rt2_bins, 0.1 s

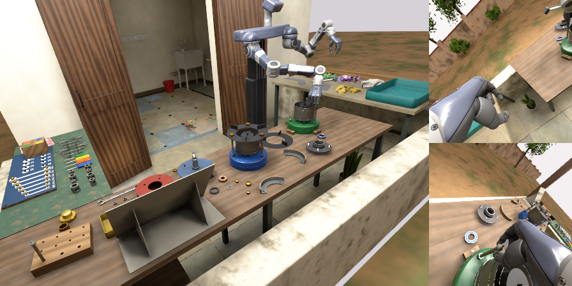R 656 -157 184, 2 -5 -100, 51 -86 5, 4, tips 15 33 124, 16 59 125, 7 45 63, -10 43 56, -22 42 51. L 369 411 423, 0 0 -100, -100 9 0, 16, tips 15 -25 124, 15 -68 126, 6 -44 75, -10 -40 66, -22 -39 60. Base. Camera 1591 -1505 782, -76 44 -47, 54 84 -9

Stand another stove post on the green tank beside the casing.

0 128 128 128 128 128 128 233 128 128 128 128 130 128 128 126 131 128 128 130 128 127 129 128 128 128 128 128 128 213 128 128 128 128 128 128 128 128 128 128 128 128 128 128 128 128 128 128
